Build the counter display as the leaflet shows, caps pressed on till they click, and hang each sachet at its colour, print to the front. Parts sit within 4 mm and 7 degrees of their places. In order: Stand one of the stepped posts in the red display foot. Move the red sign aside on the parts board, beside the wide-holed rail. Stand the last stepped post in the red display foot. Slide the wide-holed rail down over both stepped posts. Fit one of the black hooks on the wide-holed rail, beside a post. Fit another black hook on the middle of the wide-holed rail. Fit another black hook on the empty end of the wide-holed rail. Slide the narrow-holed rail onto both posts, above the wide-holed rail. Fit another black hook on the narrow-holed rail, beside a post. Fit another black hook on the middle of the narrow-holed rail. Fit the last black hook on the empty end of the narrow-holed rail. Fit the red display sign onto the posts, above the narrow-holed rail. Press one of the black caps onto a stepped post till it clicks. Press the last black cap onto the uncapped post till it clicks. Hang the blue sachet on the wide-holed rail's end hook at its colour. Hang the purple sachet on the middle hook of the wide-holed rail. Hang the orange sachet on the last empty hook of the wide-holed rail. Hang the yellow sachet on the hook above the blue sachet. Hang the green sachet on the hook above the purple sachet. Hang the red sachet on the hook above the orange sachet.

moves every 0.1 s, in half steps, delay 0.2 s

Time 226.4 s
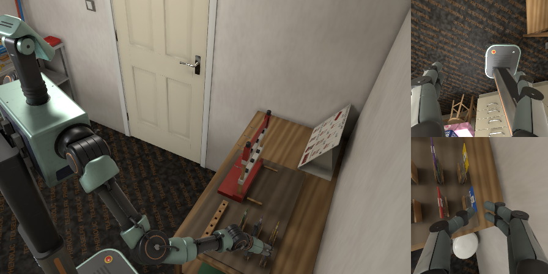C541 R573790412561576524572460443015t500483645i512516646m488516646e469715372 L369784533497600503566504425126t500575645i512426647m488426647e312735479

R502512503502504499500
R501506506
R498502504500500500500
hold
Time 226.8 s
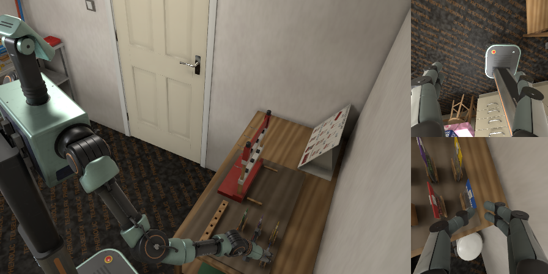C541 R574794411562575523568463437015t500483645i512516646m488516646e468717375 L369784533497600503566504425126t500575645i512426647m488426647e312735479

hold
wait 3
R497496502
R498496504
hold
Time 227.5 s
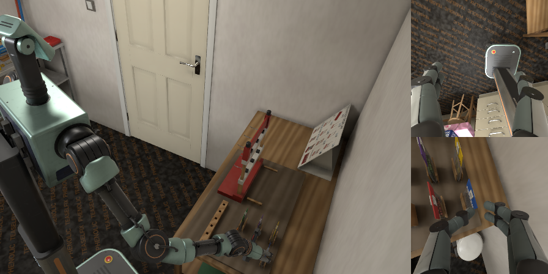C541 R574794411562575523568463437015t500483645i512516646m488516646e468718376 L369784533497600503566504425126t500575645i512426647m488426647e312735479

hold
hold
Rt500506500i500507500m500507500
hold
hold
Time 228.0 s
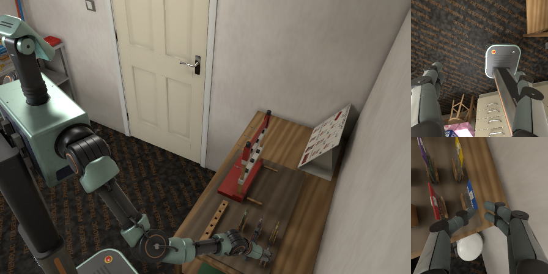C541 R574794412562575523568463437016t500483645i512516646m488516646e469718376 L369784533497600503566504425126t500575645i512426647m488426647e312735479

hold
hold
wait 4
R502514511499502498500
R505532523
